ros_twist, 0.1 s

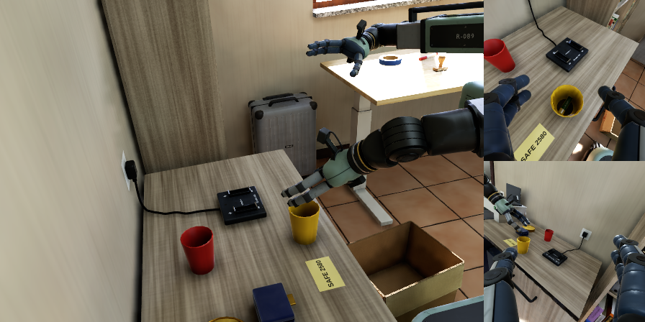R 398 -505 299, 85 52 -7, 51 -79 33, 126, tips 0 -75 146, 12 74 147, -12 74 147. L 609 -144 159, 46 -61 -64, -79 -61 1, 93, tips 0 56 146, 12 -55 147, -12 -55 147. Camera 839 503 621, -13 -86 -50, -97 20 -9

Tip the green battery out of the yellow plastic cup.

right_twist: {linear: {x: 0.000, y: 0.000, z: 0.000}, angular: {x: 0.00, y: 0.00, z: 0.00}}
right_gripper: {position: 0.126}
right_thumb: {thumb_x: 0.000, thumb_y: 0.000, thumb_z: 0.000}
right_index: {index_x: 0.000, index_y: 0.000, index_z: 0.000}
right_middle: {middle_x: 0.000, middle_y: 0.000, middle_z: 0.000}
left_twist: {linear: {x: 0.001, y: 0.002, z: -0.006}, angular: {x: 0.00, y: 0.00, z: 0.00}}
left_gripper: {position: 0.093}
left_thumb: {thumb_x: 0.000, thumb_y: 0.000, thumb_z: 0.000}
left_index: {index_x: 0.000, index_y: 0.000, index_z: 0.000}
left_middle: {middle_x: 0.000, middle_y: 0.000, middle_z: 0.000}
